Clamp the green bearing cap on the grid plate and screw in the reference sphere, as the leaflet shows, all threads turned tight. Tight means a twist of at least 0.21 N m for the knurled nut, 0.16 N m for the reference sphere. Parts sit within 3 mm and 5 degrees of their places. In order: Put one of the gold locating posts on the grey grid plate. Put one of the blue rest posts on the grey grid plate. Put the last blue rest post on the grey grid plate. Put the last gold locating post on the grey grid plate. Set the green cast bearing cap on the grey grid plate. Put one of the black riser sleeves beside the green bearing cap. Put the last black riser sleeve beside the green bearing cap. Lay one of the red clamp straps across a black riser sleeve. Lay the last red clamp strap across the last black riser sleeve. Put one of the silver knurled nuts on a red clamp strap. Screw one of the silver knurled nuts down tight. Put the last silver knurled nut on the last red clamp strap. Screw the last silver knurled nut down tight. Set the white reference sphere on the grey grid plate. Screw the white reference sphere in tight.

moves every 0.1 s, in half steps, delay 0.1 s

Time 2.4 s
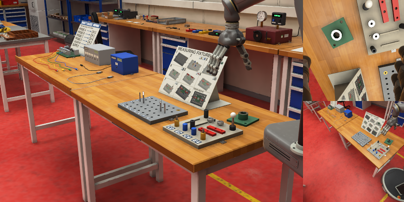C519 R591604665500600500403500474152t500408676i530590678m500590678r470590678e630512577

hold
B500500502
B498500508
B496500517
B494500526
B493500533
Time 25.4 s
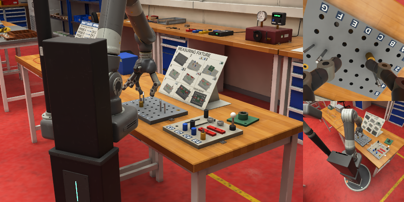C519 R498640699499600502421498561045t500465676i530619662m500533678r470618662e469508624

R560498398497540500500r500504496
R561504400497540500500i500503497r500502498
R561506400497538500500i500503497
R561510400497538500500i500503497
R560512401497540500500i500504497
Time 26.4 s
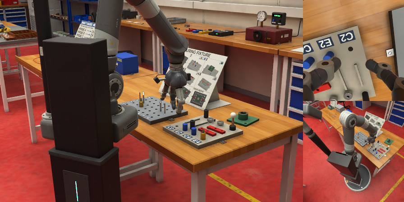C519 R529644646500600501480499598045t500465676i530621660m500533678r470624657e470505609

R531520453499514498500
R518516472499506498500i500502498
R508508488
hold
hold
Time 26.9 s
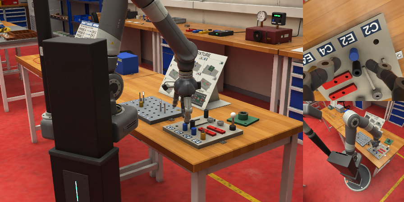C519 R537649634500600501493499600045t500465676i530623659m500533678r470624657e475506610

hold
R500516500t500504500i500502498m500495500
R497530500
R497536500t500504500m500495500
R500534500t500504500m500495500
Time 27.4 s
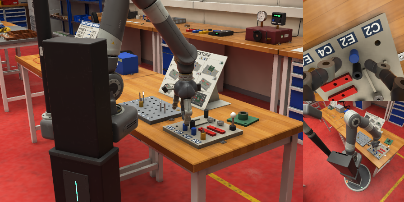C519 R537653634500600500492500600038t500468675i530622660m500529678r470624657e479508613

R502524499t500504500m500495500
R500516500t500504500m500495500
Rt500504500m500495500
Rt500504501m500495500
Rt500504501m500495500
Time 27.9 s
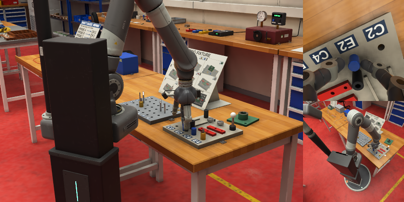C519 R537658634500600500492500600026t500473675i530622660m500522678r470624657e482509615

Rt500504500m500495500
Rt500505500m500499500
Rt500506500
R500498500t500502499m500495498
R500494500t500507497i500500499m500485494r500495504
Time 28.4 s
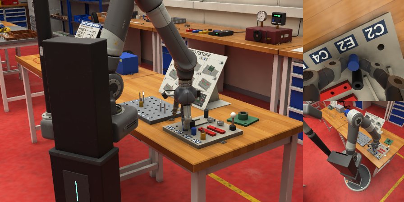C519 R537658634500600500492500600019t500478676i530622660m500521679r470624657e482509615

R500492500t500512495i500496503m500476490r500493506
R500488500t500514494i500493506m500475489r500492506
R500484500t500515494i500494505m500476490r500492506
R502482499i500495503r500492506
R502482499i500496503r500492505
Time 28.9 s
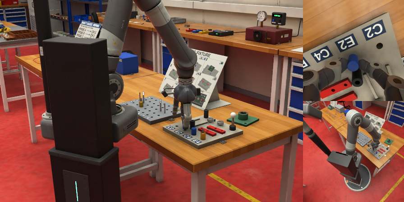C519 R537656634500600500492500600016t500479676i530613666m500518678r470616664e480508614

R498482501i500498501r500492505
R495474507r500492505
R490468516r500492505
R477466541i500496502r500492504
R462468567498502501500i500494503r500491504
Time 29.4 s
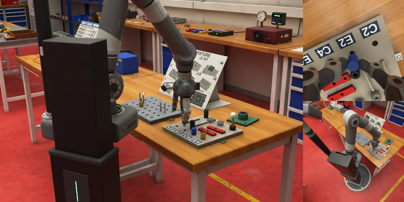C519 R535648637500600500493500600016t500479676i530608670m500518678r470602673e473506610

R448470590
R438472603500502500500i500494503
R437474607i500494503
R435478609501502502500
R434488610501504502500i500496502
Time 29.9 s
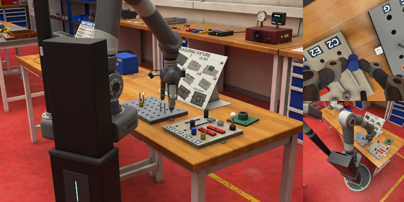C519 R520640663501600499494501600016t500479676i530599675m500518678r470595676e467505612

R435496611
R436508610
R440522605501502502500
R451540584
R464552560
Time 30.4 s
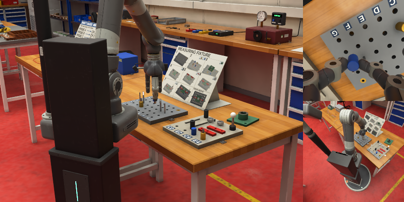C519 R502643693500600499497501600016t500479676i530596676m500518678r470595676e469510628

R482548531
R495534512
R501518502
hold
hold
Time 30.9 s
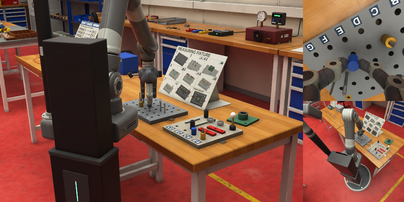C519 R498652699500600499497501600016t500479676i530596676m500518678r470595676e471513635

hold
R500502500502500499500e491500502
R498506501503500497500
R497512500
R502516499
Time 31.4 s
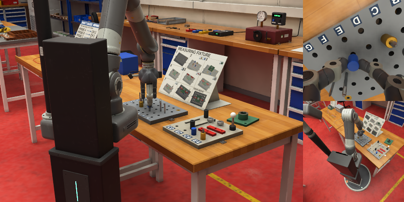C519 R498653699501600501497499600016t500479676i530596676m500518678r470595676e470513636

R502518499
R500516500
R500512500
R500508500
R500504500
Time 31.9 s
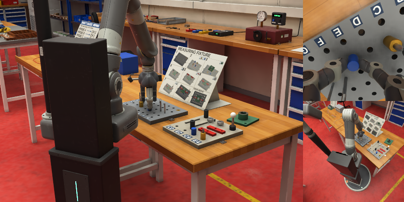C519 R498657699501600501497499600016t500479676i530596676m500518678r470595676e471514638

hold
hold
Rt500507498m500488496
R500496500t500499500m500499500
R500490500t500498500m500501500
R500480500t500497500m500502500
